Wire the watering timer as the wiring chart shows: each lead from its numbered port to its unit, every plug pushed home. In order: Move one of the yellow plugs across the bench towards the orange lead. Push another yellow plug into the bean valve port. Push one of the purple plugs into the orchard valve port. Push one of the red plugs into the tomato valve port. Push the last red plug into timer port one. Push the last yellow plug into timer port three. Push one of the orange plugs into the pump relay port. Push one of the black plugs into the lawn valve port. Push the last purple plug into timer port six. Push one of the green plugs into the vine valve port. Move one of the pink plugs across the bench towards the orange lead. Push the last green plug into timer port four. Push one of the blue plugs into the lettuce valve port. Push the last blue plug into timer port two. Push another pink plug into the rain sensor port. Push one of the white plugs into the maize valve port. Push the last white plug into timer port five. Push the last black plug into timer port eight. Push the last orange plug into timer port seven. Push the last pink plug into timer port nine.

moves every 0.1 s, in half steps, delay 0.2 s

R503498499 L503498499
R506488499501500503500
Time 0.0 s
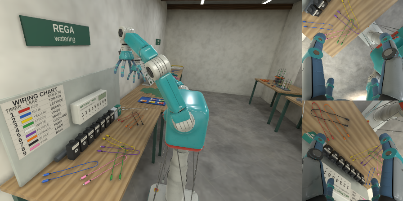C521 R473574554499600500482500402126t500427623i572500623m500572623r428500623e519554600 L466544469500600500519500598126t500573623i573500623m500427623r427500623e510526425

R515462495497498512500
R536418493494492527500
R564376490491488542500e564448516
R593352487491484554500e587440521
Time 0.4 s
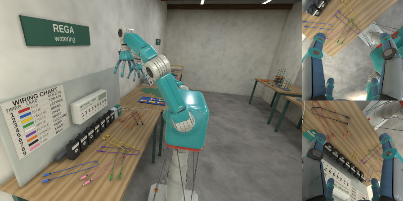C521 R477562553486599497486495401126t500427623i572500623m500572623r428500623e522551601 L466544469500600500519500598126t500573623i573500623m500427623r427500623e510526425

R612348485492482559500e594446524
R620364488493484558500e593458523
R611392491493486551500e582472520 L500496500
R584428495496488536500e558486517
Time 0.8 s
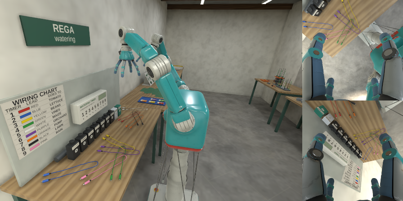C521 R500532550447584487502486401126t500427623i572500623m500572623r428500623e542539606 L466544469500600500519500598126t500573623i573500623m500427623r427500623e510526425

R544462498498494518500
R513486499
hold
hold
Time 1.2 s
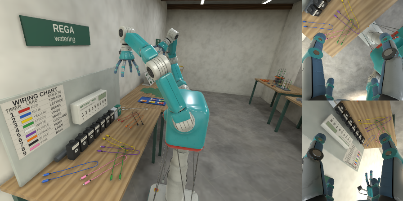C521 R508525550438577484508485401126t500427623i572500623m500572623r428500623e550537608 L466544469500600500519500598126t500573623i573500623m500427623r427500623e510526425

R503498499
R503496499 L503494499
R501486498e482496498 L503486499e498490499
R501472498e470484495 L503472499e499476497
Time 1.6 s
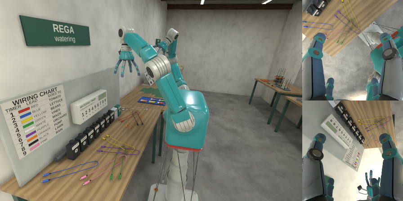C521 R508525550438577484508485401126t500427623i572500623m500572623r428500623e549537608 L466544469500600500519500598126t500573623i573500623m500427623r427500623e510526425

R502460501e470472495 L501458498e501462498
R503450499e477464492 L503450499e501458506
R503444499e485458490 L502444501e509454515
R503446499e494456494 L502446501e512452515
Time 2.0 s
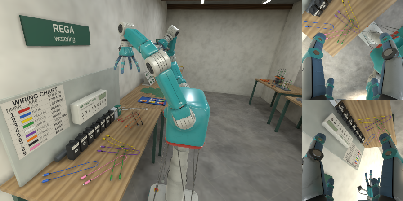C521 R508518550438577483508485401126t500427623i572500623m500572623r428500623e544532606 L466536469500600500519500598126t500573623i573500623m500427623r427500623e510519425

R502452501e500458500 L502450501e505454503
R502454501e500458500 L503452499e502456501
R501454498e500458500 L501454498e500458500
R501454498e500458500 L500456500e498458499
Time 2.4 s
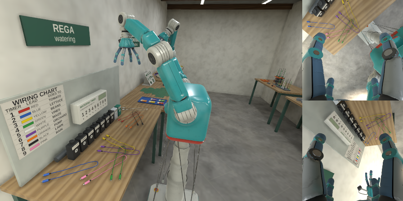C521 R508506550438577483508485401126t500427623i572500623m500572623r428500623e543522605 L466524469500600500519500598126t500573623i573500623m500427623r427500623e511509427

R500454500e500458500 L500456500e498458499
R500454500e500458500 L503454499e500458500
R501454498e500458500 L503454499e502458501
R503456499e501460503 L503456499e498460499
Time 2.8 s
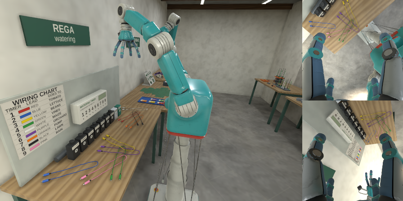C521 R508497550438577484508485401126t500427623i572500623m500572623r428500623e543513605 L466515469500600500519500598126t500573623i573500623m500427623r427500623e511500427

R503460499e499462504 L503458499e494462494
R502466501e499466509 L500466500e493462488
R500478500e500476507 L500478500e497472491
hold
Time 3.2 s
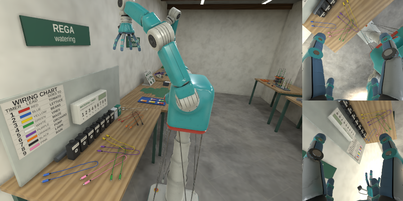C521 R508490550438577484508485401126t500427623i572500623m500572623r428500623e543504606 L466508469500600500519500598126t500573623i573500623m500427623r427500623e511491426

R503496499
hold
hold
hold
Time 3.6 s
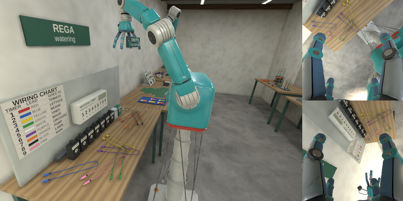C521 R508489550438577484508485401126t500427623i572500623m500572623r428500623e543503606 L466508469500600500519500598126t500573623i573500623m500427623r427500623e510490425

hold
L499498502
L495504504506502499500
L490514508509504497500
L485520512512504496500
L479526517517504497500
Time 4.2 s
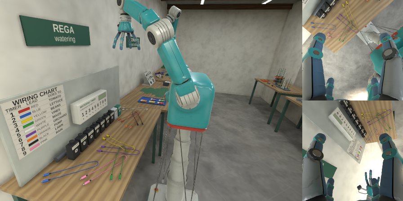C521 R508489550438577484508485401126t500427623i572500623m500572623r428500623e543503606 L465509470501600504520496598126t500573623i573500623m500427623r427500623e509491424

L477532523522506495500
L475538527526506493500
L472542527530504491500
L474544533534502489500
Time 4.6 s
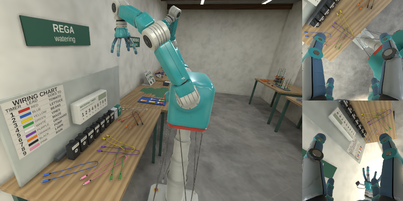C521 R508489550438577483508485401126t500427623i572500623m500572623r428500623e543503606 L460517476505598519523481595126t500573623i573500623m500427623r427500623e504494420

L473542535538502489500
L474540536543498490500
L475540534547494487500
L475536531548492486500e462552449
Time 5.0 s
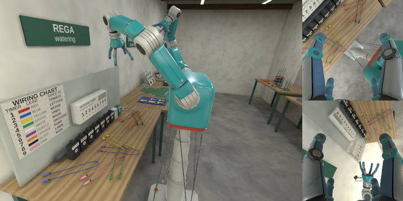C521 R508489550438577483508485401126t500427623i572500623m500572623r428500623e543503606 L454527484513589545521454586126t500573623i573500623m500427623r427500623e497501413

L471530529550486485500e464558445
L469524522551480484500e472558444
L467518514553476482500e479560441
L463514505553470482500e486562438
